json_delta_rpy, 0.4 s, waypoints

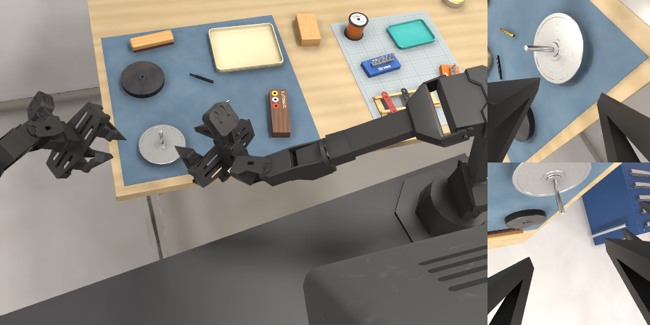R 339 4 119, 79 46 -41, -49 87 2, 55. L 389 142 94, 20 -63 -75, -23 71 -66, 45. Camera -173 156 940, 45 -24 -86, -37 -93 7

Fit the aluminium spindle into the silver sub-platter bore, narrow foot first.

{"right": {"position": {"x": -0.6, "y": -1.2, "z": 0.9}, "rotation": {"roll": 0.0, "pitch": 0.0, "yaw": -0.1}}, "left": {"position": {"x": -1.3, "y": 2.5, "z": 0.9}, "rotation": {"roll": 0.1, "pitch": 0.0, "yaw": -0.1}}}
